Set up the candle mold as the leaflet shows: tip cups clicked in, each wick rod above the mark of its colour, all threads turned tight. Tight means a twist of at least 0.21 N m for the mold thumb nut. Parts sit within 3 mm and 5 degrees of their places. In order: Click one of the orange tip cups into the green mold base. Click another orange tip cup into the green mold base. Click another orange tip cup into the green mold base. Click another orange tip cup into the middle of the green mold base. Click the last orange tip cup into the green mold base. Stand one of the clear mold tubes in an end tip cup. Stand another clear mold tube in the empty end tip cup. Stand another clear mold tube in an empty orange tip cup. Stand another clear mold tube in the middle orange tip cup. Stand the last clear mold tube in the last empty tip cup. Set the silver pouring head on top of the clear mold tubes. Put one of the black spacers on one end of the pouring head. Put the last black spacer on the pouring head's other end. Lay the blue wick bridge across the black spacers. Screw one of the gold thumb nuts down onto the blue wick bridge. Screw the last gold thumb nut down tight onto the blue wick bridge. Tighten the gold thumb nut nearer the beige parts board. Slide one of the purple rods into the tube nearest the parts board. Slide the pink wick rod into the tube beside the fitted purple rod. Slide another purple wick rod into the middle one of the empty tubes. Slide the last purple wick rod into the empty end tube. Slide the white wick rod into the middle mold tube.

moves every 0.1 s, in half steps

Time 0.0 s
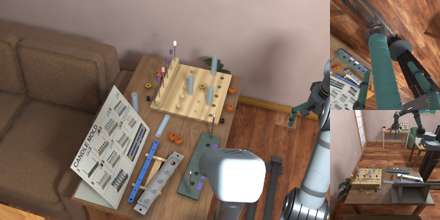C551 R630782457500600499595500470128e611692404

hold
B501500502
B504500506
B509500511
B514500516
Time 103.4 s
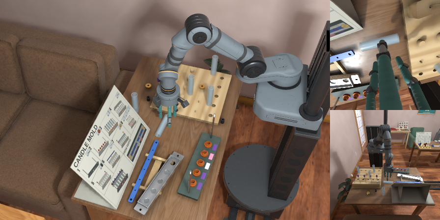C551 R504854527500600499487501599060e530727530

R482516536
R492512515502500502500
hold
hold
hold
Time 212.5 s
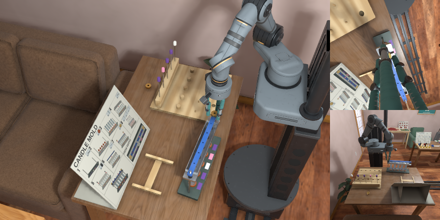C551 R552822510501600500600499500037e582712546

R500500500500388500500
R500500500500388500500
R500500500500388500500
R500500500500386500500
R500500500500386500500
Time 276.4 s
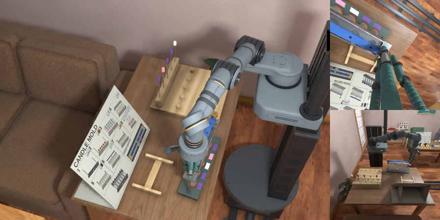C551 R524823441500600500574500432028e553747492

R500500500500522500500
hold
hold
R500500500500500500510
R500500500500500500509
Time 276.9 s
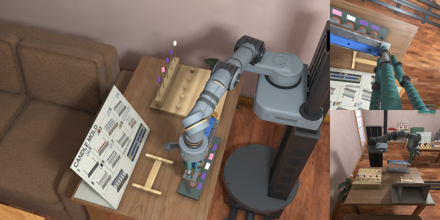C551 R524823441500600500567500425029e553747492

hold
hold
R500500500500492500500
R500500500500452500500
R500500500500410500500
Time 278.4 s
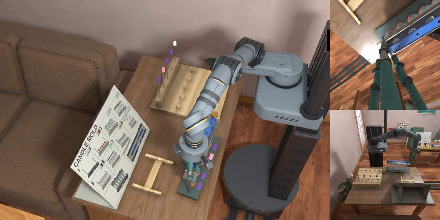C551 R524823441500600500512500599037e553739491

R498500500500390500500e500494502
R500500500500388502500
R500500500500388502500
R500500500500390500500
R500500500502390500500
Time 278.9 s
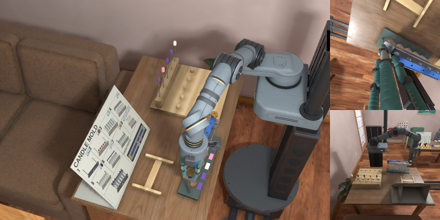C551 R524823441500600500419500559037e553737491

R500500500502388502500
R500500500500388502500e500500498
R502500500500388500500
R500500500500390500500
R498500500500398500484
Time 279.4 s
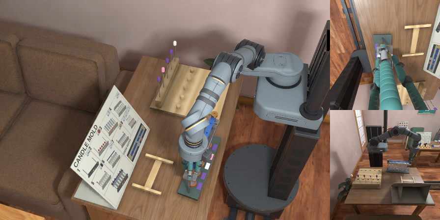C551 R524823441500600500410500457037e553735491

R500500500500436502500
R500500500500478502500
hold
hold
hold
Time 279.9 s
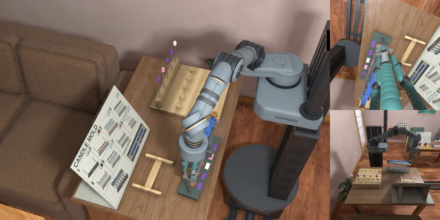C551 R524823441500600500426500433028e554735491

R500500500500500500490
hold
hold
hold
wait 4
R500500498500542500500
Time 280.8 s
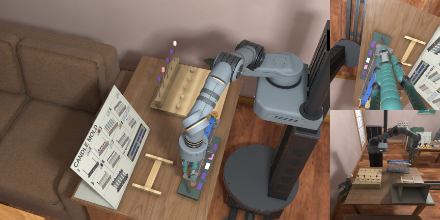C551 R524823441500600500426500433028e554735491

R500500498500582498500
R500500500500594498500
R500500500500596498500e499510504
R500500500500596498500
R500500500500596498500
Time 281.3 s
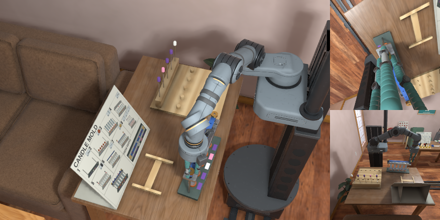C551 R524823441500600500401500513028e553736491

R500500500498596498500
R500500500498594498500
R500500500500578500500
R500500500500564500500e500510502
R500500500500558500500
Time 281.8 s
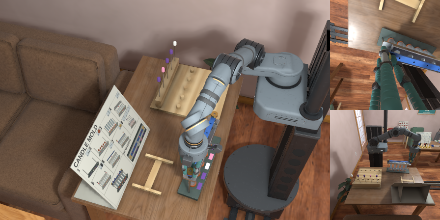C551 R524823441500600500440500580028e553738491

R500500500500556500500
R500500500500556498500
R500500500498556498500
R500500500498558500500
R500500500500558500500
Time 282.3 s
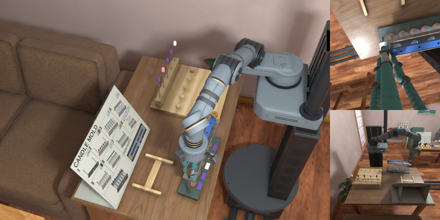C551 R524823441500600500490500599028e553739491

R500500500500556500500
R500500500500556500500
R500500500500558500500
R500500500500556498500e499512504
R500500500500542498500
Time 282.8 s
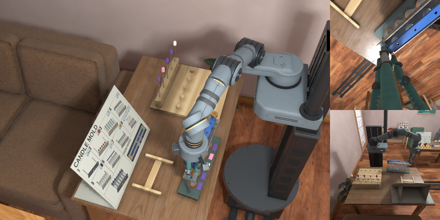C551 R524823441500600500541500591028e553741492

R500500500500528500500
R500500500500522500500
R500500500500522500500
R500500500500522500500
R500500500500520500500
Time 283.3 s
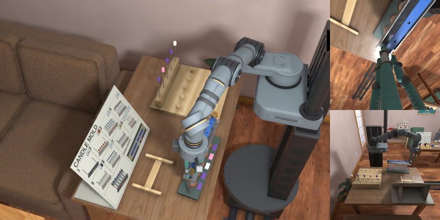C551 R524823441500600500560500580028e553741492

R500500500500520500500
R500500500500522500500
R500500500500522500500
R500500500500492500500
hold
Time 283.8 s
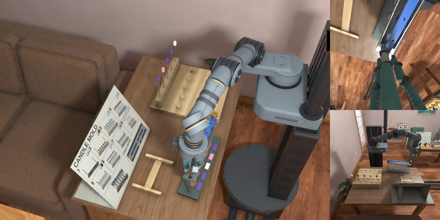C551 R524823441500600500568500573028e553741492

hold
hold
hold
R500500500500514500500
R500500500500528500500
R500500500500536500500
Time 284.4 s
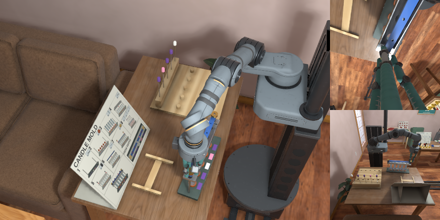C551 R524823441500600500573500569028e553741492

R500500500500538500500
R500500500500526500500
hold
hold
R500500500500504500511
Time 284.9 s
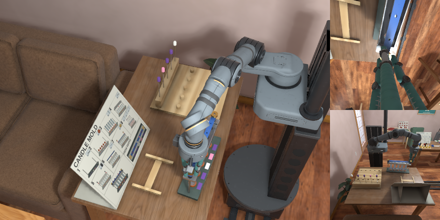C551 R524823441500600501583500556028e553742492

hold
hold
hold
hold
hold
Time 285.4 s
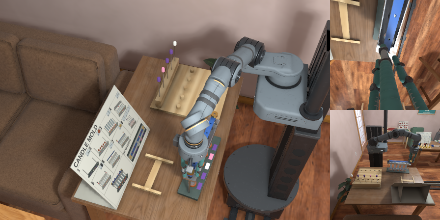C551 R524823441500600501584500554039e553742492

R503470508
R507442517500494500503
R518452544500468500500
R528480570500440500500
R535494589500424500500
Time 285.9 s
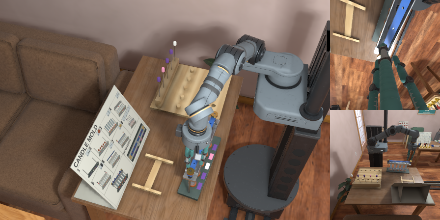C551 R527815448499600500573500568042e557733501

R539498599502420500500
R544498602502420500500
R541498601502422498500
R542500603502420498500
R541500601502420500500
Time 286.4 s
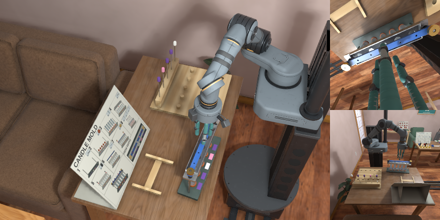C551 R539814478499600499498501600042e569720526

R541498601502420500500
R540498603504420497500e543468574
R539500601504422497500
R536502593502428500500
R525510563502450500500
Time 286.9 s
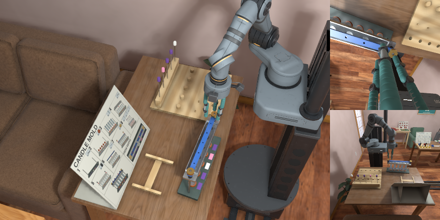C551 R550814506499600499430500571042e582710546

R511516531504476497500
R502512510504492497500
hold
hold
R502500500
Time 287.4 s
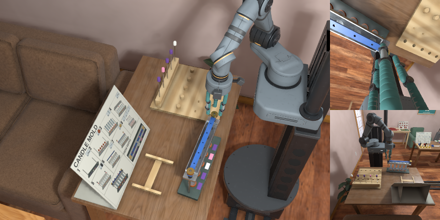C551 R552816510500600500422500563042e583709548

R500504500500500500500
R502516500500498500500
R504526499500496500500
R504530499
R500526500
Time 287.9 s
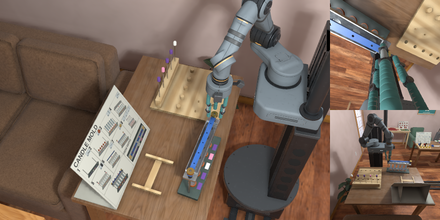C551 R553821510500600500421500562042e582711546

R500514500
hold
hold
R500500500500500500478
hold
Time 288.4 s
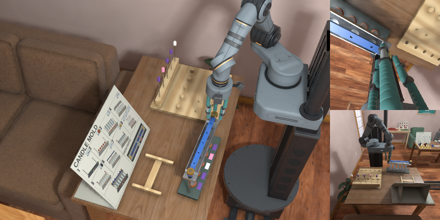C551 R553823510500600500421500562041e581712545

hold
hold
hold
hold
hold
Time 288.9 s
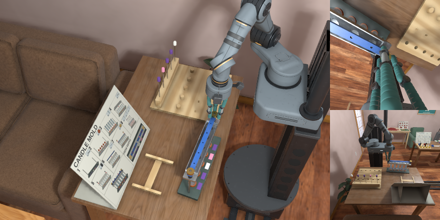C551 R552823510500600500421500562028e581712545

R502500500500500498490
hold
R502500500500500500500
hold
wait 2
R500500500500522500500
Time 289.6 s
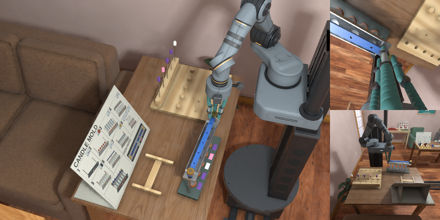C551 R552823510500600500422500563027e581712545

R500500500500546500500
R502500500500556500500
R502500500500552498500
R502500500500540498500
R502500500500528500500
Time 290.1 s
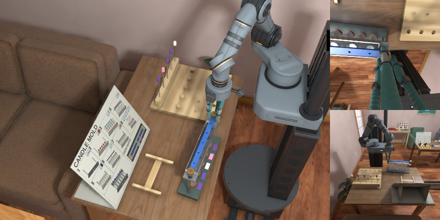C551 R552823510500600500456500590028e582712545

R502500500500520500500
R502500500498520500500
R502500500498520500500
R502500500500520498500
R500500500500520498500
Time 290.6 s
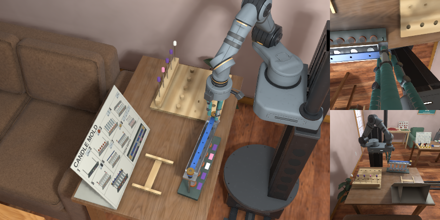C551 R552823510500600500470500595028e582712545

R500500500500520500500
R502500500500520500500
R502500500500520500500
R502500500500520500500
R502500500500520500500
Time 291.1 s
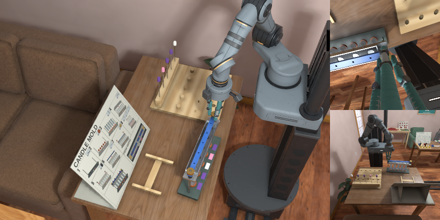C551 R552823510500600500489500599028e582713545

R502500500500520500500e509504503
R502500500500520500500
R502500500500520498500
R500500500500520498500
R500500500500520500500
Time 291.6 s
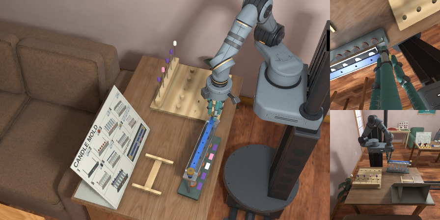C551 R552823510500600500506500600028e583714545

R502500500500520500500
R502500500500520500500
R502500500498520500500
R502500500498520500500e496494501
R502500500500520500500
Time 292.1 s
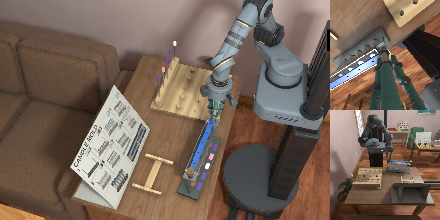C551 R552823510500600500523501597028e583713546

R500500500500520498500
R502500500500522498500
R502500500500536500500
R502500500500548500500
R502498500500540500500
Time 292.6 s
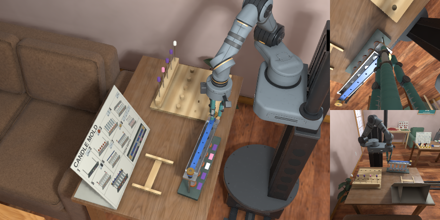C551 R552823510500600500548500588028e583713546

R502498500500526500500
R502498500500522498500
R502498500500522498500
R502498500500520500500
R502498500500520500500
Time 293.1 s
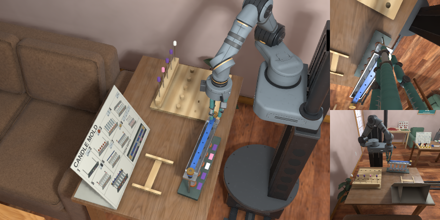C551 R552823510500600500565500576028e583714546

R502498500500522500500
R502498500500522500500
R502498500500520500500
R502498500500520500500
R502498500500520500500
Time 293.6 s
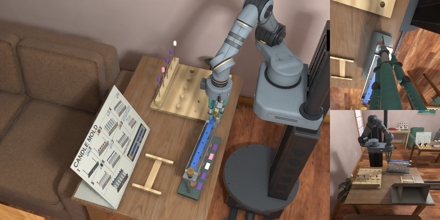C551 R552823510500600500577500563028e584714546

R500500500500494500500
hold
hold
hold
hold
R500500500500514500500
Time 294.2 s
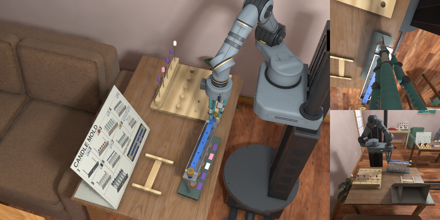C551 R552823510500600500576500565028e583714545

R500500500500530500500e498496500
R500500500500538500500
R500500500500538500500
R500500500500524500500
hold
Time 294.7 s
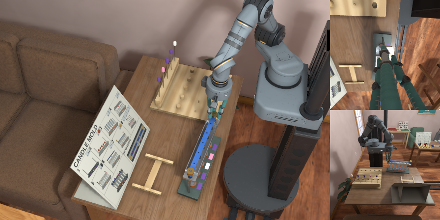C551 R552823510500600500589500545028e583714545

hold
R500500500500504500511
hold
hold
hold
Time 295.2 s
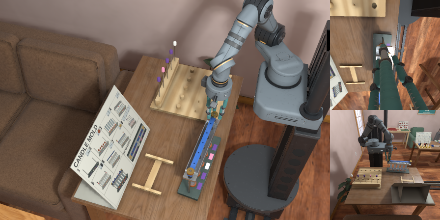C551 R552823510500600500590500543039e583714545

hold
hold
R498472502
R491448510500500500491
R467456530500496500500
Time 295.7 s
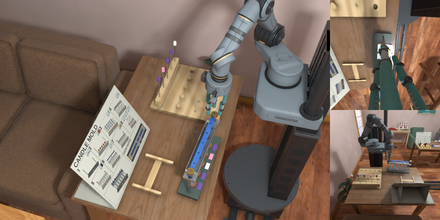C551 R551816511499600500590501543034e584711548

R440476553500492500500
R425490563500490500500
R424496566500490500500
R426500565502490500500
R427500563502492500500
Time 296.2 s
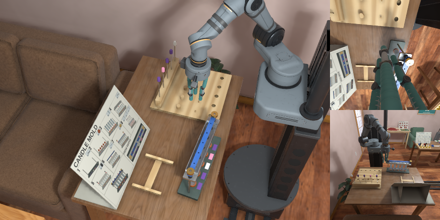C551 R531814529501600500586500552030e576712555

R425500563500492502500
R424500566500492502500
R426498565500490502500
R426500565502490502500
R426500565502492502500
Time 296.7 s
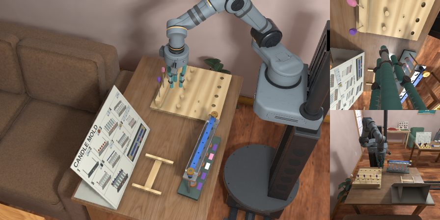C551 R510814547501600499581499559030e563716562

R427500563500492502500
R429498563500492502500
R435500558502492502500
R452510541502494502500
R473518521
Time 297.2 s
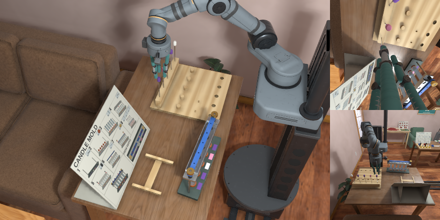C551 R494815561501600499577499564030e550723567

R489512508
hold
hold
hold
R502518502500498502500
